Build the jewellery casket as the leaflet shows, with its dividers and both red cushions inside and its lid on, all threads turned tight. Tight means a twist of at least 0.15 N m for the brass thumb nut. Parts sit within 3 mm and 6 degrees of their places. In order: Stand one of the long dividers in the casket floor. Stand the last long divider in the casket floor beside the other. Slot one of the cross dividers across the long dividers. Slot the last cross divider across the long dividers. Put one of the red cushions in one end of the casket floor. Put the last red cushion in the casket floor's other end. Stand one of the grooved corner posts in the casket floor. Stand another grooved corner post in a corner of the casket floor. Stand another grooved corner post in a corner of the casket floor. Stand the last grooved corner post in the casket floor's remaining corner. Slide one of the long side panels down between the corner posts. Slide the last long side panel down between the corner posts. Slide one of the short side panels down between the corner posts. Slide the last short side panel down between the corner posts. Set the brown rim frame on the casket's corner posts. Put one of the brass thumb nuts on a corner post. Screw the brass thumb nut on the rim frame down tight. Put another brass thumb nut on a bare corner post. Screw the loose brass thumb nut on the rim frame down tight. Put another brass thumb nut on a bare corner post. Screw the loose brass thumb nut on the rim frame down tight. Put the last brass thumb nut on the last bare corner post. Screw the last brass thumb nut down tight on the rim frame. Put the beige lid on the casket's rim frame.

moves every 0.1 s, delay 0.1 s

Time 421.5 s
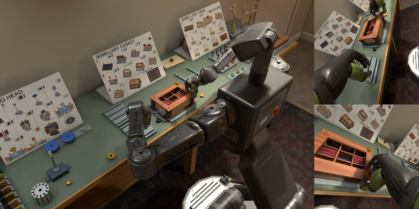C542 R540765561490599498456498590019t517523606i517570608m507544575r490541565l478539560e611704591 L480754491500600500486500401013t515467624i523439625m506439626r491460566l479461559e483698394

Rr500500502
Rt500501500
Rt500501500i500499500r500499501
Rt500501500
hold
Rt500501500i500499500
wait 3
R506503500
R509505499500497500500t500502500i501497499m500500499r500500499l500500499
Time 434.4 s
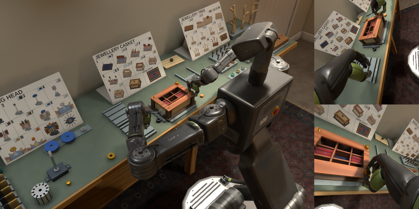C542 R542765561490599497463499593009t515530607i518563609m507545563r490543556l478542551e612706591 L480754491500600500486500401013t515467624i523439625m506439626r491460566l479461559e483698394

Rt500494500i499506499m500500501
Rt501493501i499507499m500499505r500499502l500500503
Rt501497500i499504499m500499506r500498506l501498505
Rt502500500m500500506r500498504l501497505
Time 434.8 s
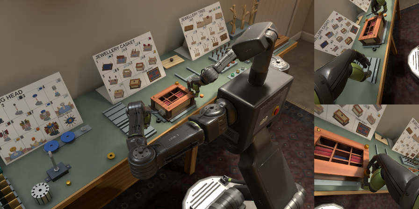C542 R543765561490599497463499593018t516524607i517570608m507544568r490542560l478540555e612706591 L480754491500600500486500401013t515467624i523439625m506439626r491460566l479461559e483698394

Ri500499500m500500506r500498506l501498504
Rm500499505r500499505l500499504
Rl500500502
Rr500500502l500500502
